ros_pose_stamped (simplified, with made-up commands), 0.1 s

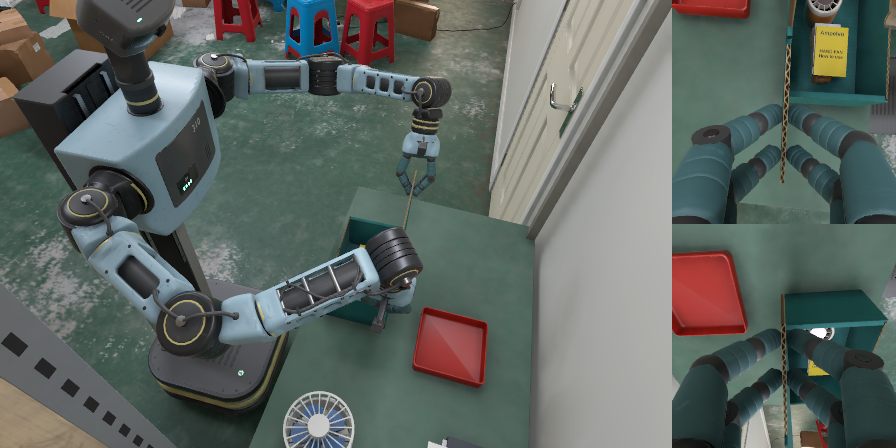R 583 -159 201, 2 28 -96, -100 7 0, 2, tips 19 -9 131, 19 10 131, -19 8 132, -19 -8 132. L 589 159 198, 1 -44 -90, -100 -3 0, 0, tips 19 9 131, 19 -8 132, -19 -10 131, -19 10 131. Base. Camera 583 -597 911, -15 63 -76, 97 25 1
right_pose: {position: {x: 0.5833, y: -0.1591, z: 0.2010}, orientation: {x: -0.676, y: 0.724, z: 0.096, w: 0.103}}
right_gripper: {position: 0.0025}
right_thumb: {thumb_x: 0.0186, thumb_y: -0.0088, thumb_z: 0.1313}
right_index: {index_x: 0.0186, index_y: 0.0099, index_z: 0.1310}
right_middle: {middle_x: -0.0186, middle_y: 0.0083, middle_z: 0.1322}
right_ring: {ring_x: -0.0186, ring_y: -0.0079, ring_z: 0.1321}
left_pose: {position: {x: 0.5889, y: 0.1592, z: 0.1979}, orientation: {x: 0.700, y: -0.678, z: 0.161, w: 0.156}}
left_gripper: {position: 0.0002}
left_thumb: {thumb_x: 0.0186, thumb_y: 0.0087, thumb_z: 0.1315}
left_index: {index_x: 0.0186, index_y: -0.0077, index_z: 0.1321}
left_middle: {middle_x: -0.0186, middle_y: -0.0099, middle_z: 0.1311}
left_ring: {ring_x: -0.0186, ring_y: 0.0096, ring_z: 0.1312}
base: {forward: 0.0000, left: 0.0000, turn_left: 0.000}

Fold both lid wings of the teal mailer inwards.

right_pose: {position: {x: 0.5720, y: -0.1568, z: 0.2014}, orientation: {x: -0.596, y: 0.790, z: 0.085, w: 0.112}}
right_gripper: {position: 0.0000}
right_thumb: {thumb_x: 0.0186, thumb_y: -0.0098, thumb_z: 0.1313}
right_index: {index_x: 0.0186, index_y: 0.0049, index_z: 0.1310}
right_middle: {middle_x: -0.0186, middle_y: 0.0072, middle_z: 0.1306}
right_ring: {ring_x: -0.0186, ring_y: -0.0078, ring_z: 0.1308}
left_pose: {position: {x: 0.5759, y: 0.1572, z: 0.1983}, orientation: {x: 0.768, y: -0.601, z: 0.176, w: 0.139}}
left_gripper: {position: 0.0006}
left_thumb: {thumb_x: 0.0186, thumb_y: 0.0097, thumb_z: 0.1315}
left_index: {index_x: 0.0186, index_y: -0.0069, index_z: 0.1306}
left_middle: {middle_x: -0.0186, middle_y: -0.0049, middle_z: 0.1311}
left_ring: {ring_x: -0.0186, ring_y: 0.0047, ring_z: 0.1312}
base: {forward: 0.0000, left: 0.0001, turn_left: 0.000}
